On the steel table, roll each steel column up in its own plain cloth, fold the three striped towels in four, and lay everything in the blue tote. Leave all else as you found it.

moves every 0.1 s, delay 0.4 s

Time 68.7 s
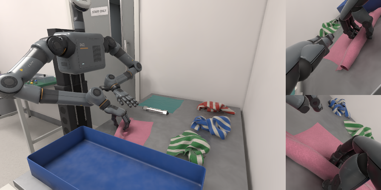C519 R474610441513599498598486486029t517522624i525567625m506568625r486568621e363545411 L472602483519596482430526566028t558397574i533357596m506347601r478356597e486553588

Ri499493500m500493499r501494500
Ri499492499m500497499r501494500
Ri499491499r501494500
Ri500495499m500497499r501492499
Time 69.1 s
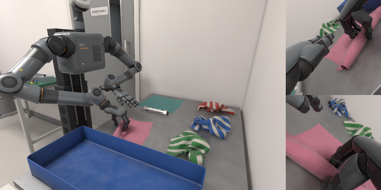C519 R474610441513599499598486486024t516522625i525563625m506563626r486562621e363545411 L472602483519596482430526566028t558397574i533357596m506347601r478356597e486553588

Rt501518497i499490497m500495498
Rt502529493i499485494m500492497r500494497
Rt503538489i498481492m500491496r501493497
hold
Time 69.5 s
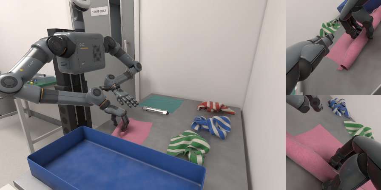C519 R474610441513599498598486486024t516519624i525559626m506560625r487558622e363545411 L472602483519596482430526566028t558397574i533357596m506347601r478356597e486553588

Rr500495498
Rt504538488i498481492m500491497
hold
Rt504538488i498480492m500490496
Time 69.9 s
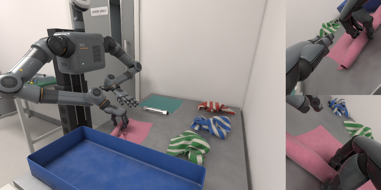C519 R474610441513599498598487486022t516519625i524557625m506557624r487555621e363545411 L472602483519596482430526566028t558397574i533357596m506347601r478356597e486553588

hold
Rt503539487m500489495
Ri498479491
hold
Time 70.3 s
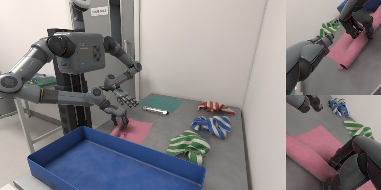C519 R474610441513599498598487486022t517520625i524558626m506557625r487555621e363545411 L472602483519596482430526566028t558397574i533357596m506347601r478356597e486553588

hold
hold
hold
hold
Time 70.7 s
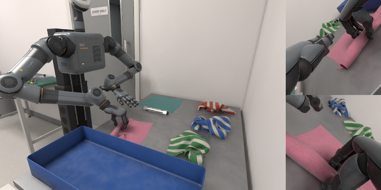C519 R474610441513599498598487486021t516520625i524558626m506557625r487555621e363545411 L472602483519596482430526566028t558397574i533357596m506347601r478356597e486553588

hold
hold
hold
R501496500501500505500
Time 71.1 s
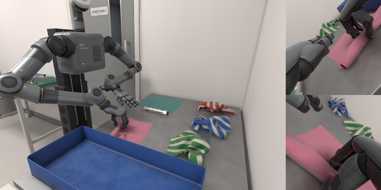C519 R474610441513599498598487486021t516520625i524558626m506557625r487555621e363545411 L472602483519596482430526566028t558397574i533357596m506347601r478356597e486553588

R502493499502500511500
R503491499503499513500
R502492500503499514500
R502493501503500514500
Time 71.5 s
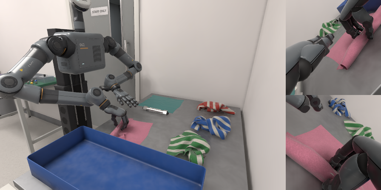C519 R473610441510599499598490485021t516520624i524558626m506557625r487555621e365544410 L472602483519596482430526566028t558397574i533357596m506347601r478356597e486553588

R502494501503500513500
R502495500503500513500
R502495499503500513500
R503495499503499513500
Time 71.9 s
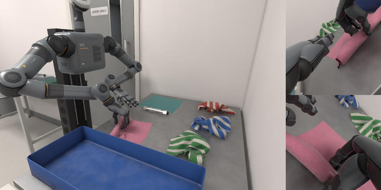C519 R474608441493600503599507486021t516520624i524557626m506557626r487555621e372540406 L472602483519596482430526566028t558397574i533357596m506347601r478356597e486553588

R503496500503499512500
R503497500503500513500
R502497500502500513500
R502498499502500513500e523496500
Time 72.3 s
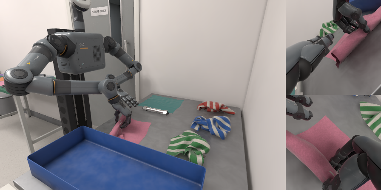C519 R474606441474596508595527486021t516520624i524557626m506558626r487555621e381537403 L472602483519596482430526566028t558397574i533357596m506347601r478356597e486553588

R502499499503500513500
R503499500503500513500
R503500500503500513500
R502500500503500513500
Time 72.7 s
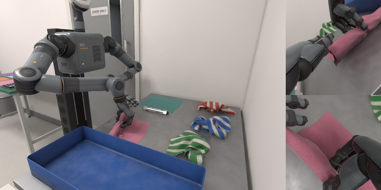C519 R475605441456589511589545488021t516521624i524557626m506558626r487555621e390536403 L472602483519596482430526566028t558397574i533357596m506347601r478356597e486553588

R502500499503500513500i498479491
R502500499503500514500m500487494
R502501500503500514500t505538488
R502501500502500513500
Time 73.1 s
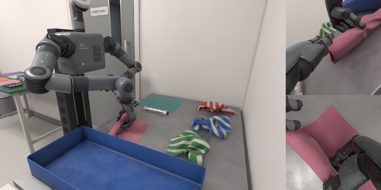C519 R475605441438577516576564491020t515521624i524557626m506559626r487555621e402536405 L472602483519596482430526566028t558397574i533357596m506347601r478356597e486553588

R502500500502499513500
R502500500503500513500
R502501500503500513500
R501500500502500508500
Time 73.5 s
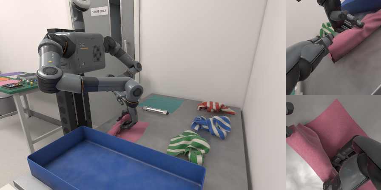C519 R476605440424562519562578494021t515521624i524557626m506559627r487555621e412537409 L472602483519596482430526566028t558397574i533357596m506347601r478356597e486553588

hold
Ri498478491
hold
R500499500499500500500
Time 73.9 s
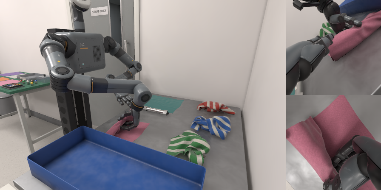C519 R476605441414547522547588498021t515521624i524557626m506560627r487554621e420537414 L472602483519596482430526566028t558397574i533357596m506347601r478356597e486553588

hold
Rm500485493
hold
hold
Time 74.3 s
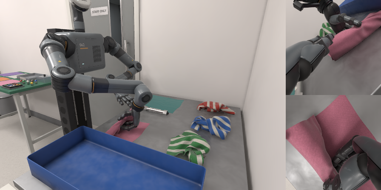C519 R476605440414547522548588498021t515521624i524558626m506560627r487554621e420537414 L472602483519596482430526566028t558397574i533357596m506347601r478356597e486553588

hold
hold
hold
hold
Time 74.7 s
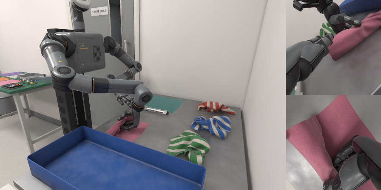C519 R476605440414547521548588498021t515521624i524557626m506560627r487554621e420537414 L472602483519596482430526566028t558397574i533357596m506347601r478356597e486553588

R500498500498500501500
R500496500495500503500
R500495500494500504500
R500495501494500504500t506538488
R500495501493500503500
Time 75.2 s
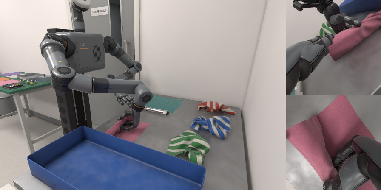C519 R476605440414547521547588497021t515521624i524557626m506560627r487554621e420537414 L472602483519596482430526566028t558397574i533357596m506347601r478356597e486553588

R500495500493500503500
hold
hold
hold
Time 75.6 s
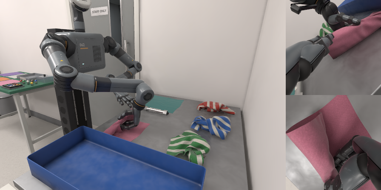C519 R476604440412544518543590491021t513521624i524556626m506561627r487553621e423537415 L472602483519596482430526566028t558397574i533357596m506347601r478356597e486553588

hold
hold
hold
R503501499500498500500
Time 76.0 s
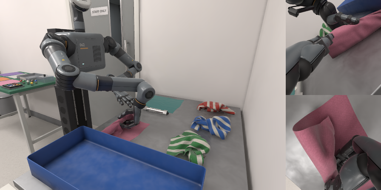C519 R476603440411543515541590485020t512522624i524556626m506561627r487553621e424536416 L472602483519596482430526566028t558397574i533357596m506347601r478356597e486553588

R506503499501496499500
R508504499502496498500
R508504498501496498500
R507503498501497497500
R507503498501498496500
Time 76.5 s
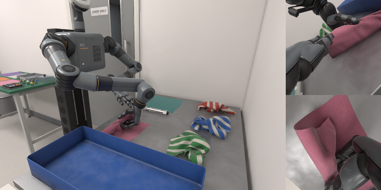C519 R476603440411543515542590486020t512522624i524556626m506561627r487553620e424536416 L472602483519596482430526566028t558397574i533357596m506347601r478356597e486553588

R507503498501499495500
R507504499502498495500
R507503498502498495500t505538487
R507503498501498496500
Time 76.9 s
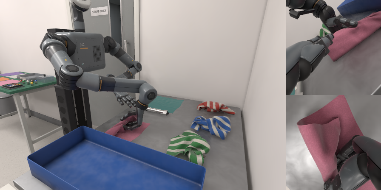C519 R480605439412546510545589491020t514522624i524557626m506561627r487551620e427536418 L472602483519596482430526566028t558397574i533357596m506347601r478356597e486553588

R504501499501499497500
hold
hold
hold
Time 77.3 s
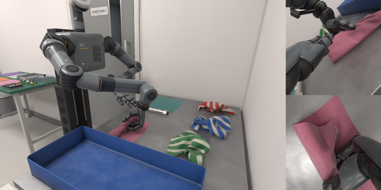C519 R483607438415552509551586494020t516521625i524557626m506559627r487550619e427536419 L472602483519596482430526566028t558397574i533357596m506347601r478356597e486553588

hold
hold
hold
hold
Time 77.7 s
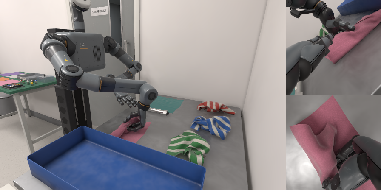C519 R484607438416553509553585494019t518523624i524557626m506559627r487551620e427537418 L472602483519596482430526566028t558397574i533357596m506347601r478356597e486553588

hold
hold
hold
hold
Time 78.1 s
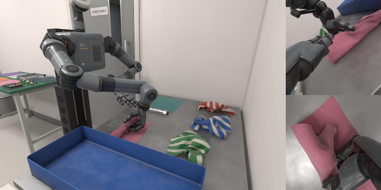C519 R484607438416553509553585495018t518523624i524557626m506559627r487552620e427537418 L472602483519596482430526566028t558397574i533357596m506347601r478356597e486553588

hold
hold
R500500500
hold
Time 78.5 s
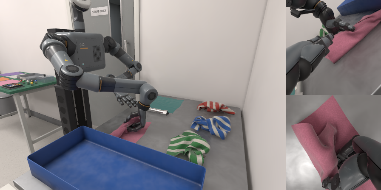C519 R484607438416553509553585495018t518523624i524557626m506559627r487552620e427536418 L472602483519596482430526566028t558397574i533357596m506347601r478356597e486553588

hold
hold
hold
hold
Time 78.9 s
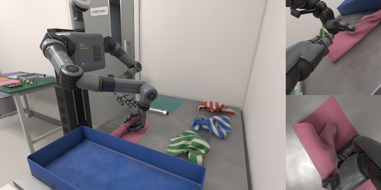C519 R484607438416553509553585494018t519524624i524557626m506559627r487552620e427537419 L472602483519596482430526566028t558397574i533357596m506347601r478356597e486553588

hold
hold
hold
hold
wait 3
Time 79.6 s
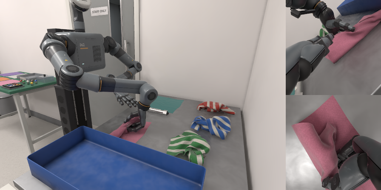C519 R484608438416553509553585494017t519524624i524556626m506559627r487552620e427537419 L472602483519596482430526566028t558397574i533357596m506347601r478356597e486553588

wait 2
R501500500500499494500
R502501500499498487500
R502501500499498484500e480499485
R501501500499498485500
R501501500499500485500
R500501501499502486500
R500500500500503486500
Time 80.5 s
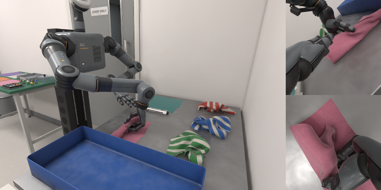C519 R485608438424565506565576494017t519523624i524557626m506558626r487552620e421536414 L472602483519596482430526566028t558397574i533357596m506347601r478356597e486553588

R500500499500503486500
R499500499499503487500m500489495
R499499500499503488500
R500499500500502492500
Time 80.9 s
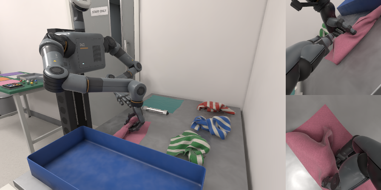C519 R486609438437578505577563492016t520523624i524557626m506556625r487552620e414537410 L472602483519596482430526566028t558397574i533357596m506347601r478356597e486553588

hold
hold
hold
hold
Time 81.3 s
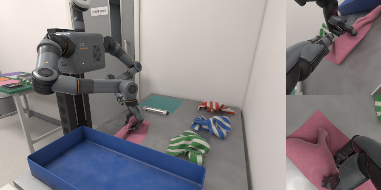C519 R486609438453588506587548487016t520524624i524557626m506556625r487553620e405538407 L472602483519596482430526566028t558397574i533357596m506347601r478356597e486553588

hold
hold
hold
hold
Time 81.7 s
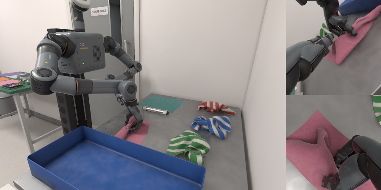C519 R486610438453588507587547487016t520524624i524556626m506555625r487553621e404538407 L472602483519596482430526566028t558397574i533357596m506347601r478356597e486553588

hold
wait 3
Rt501535488
Rt500530491i499484494m500494497r500500499
Rt498512497i500502499m500508500r499513501
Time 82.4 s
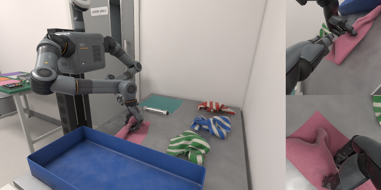C519 R486610438453588507587547487016t519524624i524556626m506555625r487554621e404538407 L472602483519596482430526566028t558397574i533357596m506347601r478356597e486553588

Rt498493499i502518500m500518500r498525501
Rt498486499i502521499m500521499
Rt499481500i502523498m500518499
R499501501t499489500i502521498m500514500r499508499
Rt500497500i502518498m500511500
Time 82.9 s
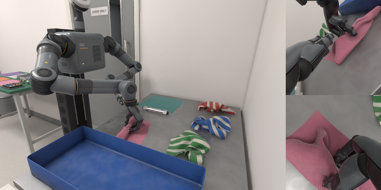C519 R486610438453588507587547487020t518527623i525563626m506563625r486565622e404538407 L472602483519596482430526566028t558397574i533357596m506347601r478356597e486553588

Ri502516498
Ri501513499m500507500
Ri501512500m500506501
hold
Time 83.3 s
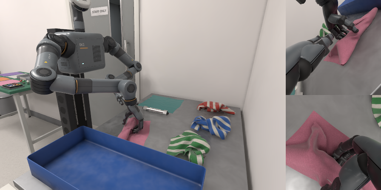C519 R486608438454589507588546488054t516510623i527580623m506581624r484581621e404537407 L472602483519596482430527566028t558397574i533357596m506347601r478356597e486552588

Ri501510501
Ri501509501m500504501
Ri501509501m500503501
Ri501509501
R499503499500501501500i501509501m500502501
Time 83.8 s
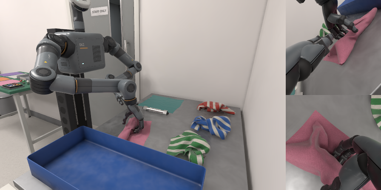C519 R486608438455589507588546488057t517511623i527584623m506584624r484582621e403537406 L472602483519596482430527566028t558397574i533357596m506347601r478356597e486553588

R500497498500501499500i501509501
R502491496499501497500i501508501m500500501
R503486496499501496500i500503500m500497500e497492495
R502483496499502496500i499494500
R502482496499502496500i500496500m500499499r500501500
R501481494499502496500t500508500i500499500m500498499
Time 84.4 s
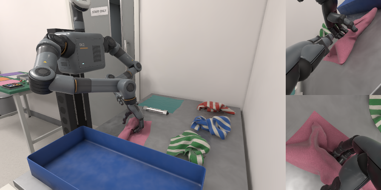C519 R487607437457590507589544487061t517511623i528590625m506586625r484582621e402537406 L472602483519596482430526566028t558397574i533357596m506347601r478356597e486553588

R500480492499503495500t500499501i500500499m500501500r500502500
R498479490499505495500t500498500i500497499
R496478487499505495500t500495500i500496500
R494476484499504495500t500497500m500501500r500501500
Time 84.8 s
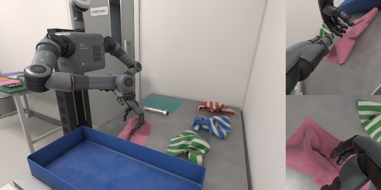C519 R488599435463593506591538484058t517511623i527588625m506584625r484583621e399533403 L472602483519596482430526566028t558397574i533357596m506347601r478356597e486553588

R493476482499504495500t500498500i500499500
R494482486499504497500
hold
R500498499500500500500
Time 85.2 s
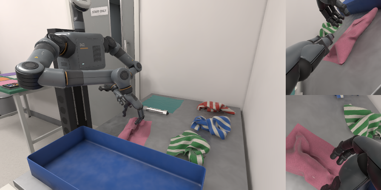C519 R488591431470595507592531478058t517510624i527586624m506584625r484584621e395530401 L472602483519596482430526566028t558397574i533357596m506347601r478356597e486553588

hold
hold
R496497491500500499500 L497500493500498501500
R491493476500500498500 L493500482500496501500
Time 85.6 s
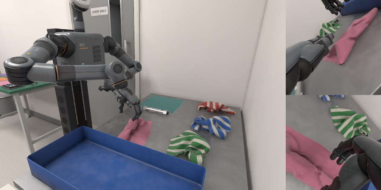C519 R486584426475597507593526473060t516509624i527584624m506585625r484585621e389526399 L472602483519596482430526566028t558397574i533357596m506347601r478356597e486553588

R488490467499500498500 L491501474499494501500
R488490466499500497500e479480496 L491501471499493501500
R490490469499500497500 L492502471499493501500
R491491473499500497500 L494502470499493502500e489512465
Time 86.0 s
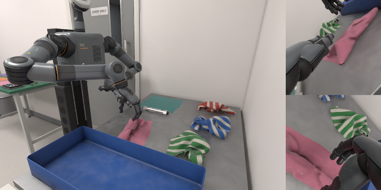C519 R486583424476597507593525473060t517509624i527584624m506585625r484585621e388525399 L472602482519597482429526565028t558397574i533357596m506347601r478356597e486554587

R493493477 L494503470499493502500e488509465
R494495479500500498500 L494502469498493501500e486508466
R495496482500500498500 L495504465498493501500e483508464
R497496484 L495505460498491501500e480506459
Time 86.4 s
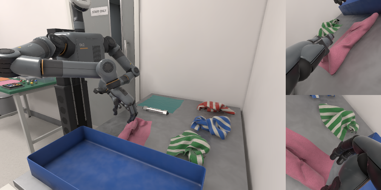C519 R481579410480598506594521473060t517509624i527584624m506585625r484585621e379517397 L468603470519597483422525558028t558397574i533357596m506347601r478356597e481562573

R498497486 L496507457498490501500e478503456
R499498488 L498509456497490501500e476499456
R499498490 L499510461497491501500e477497461
R500498493 L500510470497491501500e483494468
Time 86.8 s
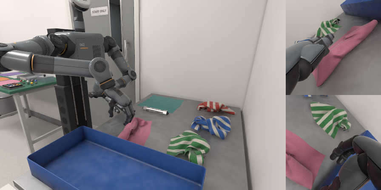C519 R478576401483598505595518473060t517509624i527584624m506585625r484585621e374513397 L466604456518597483416524548028t558397574i533357596m506347601r478356597e475566558

R500499497 L501510483498493501500e492493478
L502510493e500494489
L502510499e504496496
L502509500e505497497
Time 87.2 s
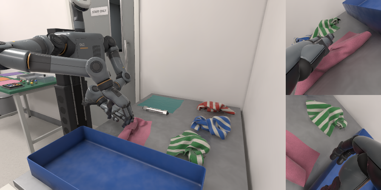C519 R478575395483598505595518473060t517509624i527584624m506585625r484585621e373511397 L465609436519597483409524533028t558397574i533357596m506347601r478356597e464565536

L502509500e504497497
L501509500e504496497
L500507500e503497497
hold
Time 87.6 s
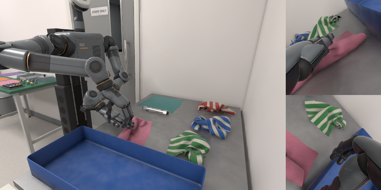C519 R478575395483598505595518473060t517509624i527584624m506585625r484585621e373511397 L466613433520596483407524528028t558397574i533357596m506347601r478356597e464563533

hold
hold
hold
L500500500
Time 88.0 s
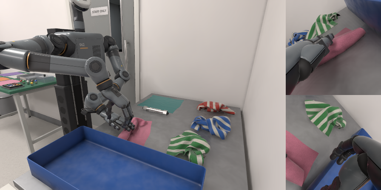C519 R478575395483598505595518473060t517509624i527584624m506585625r484585621e373511397 L466616432520596483407524528028t558397574i533357596m506347601r478356597e466562531

L500500499
hold
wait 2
L499502501503500499500
L498504502505500498500e499496493
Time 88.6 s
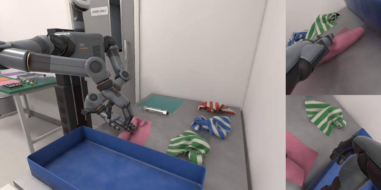C519 R478575395483598505595518473060t517509624i527584624m506585625r484585621e373511397 L466617432520596482407524528028t558397574i533357596m506347601r478356597e466561531

L499503502e501496494
hold
hold
hold
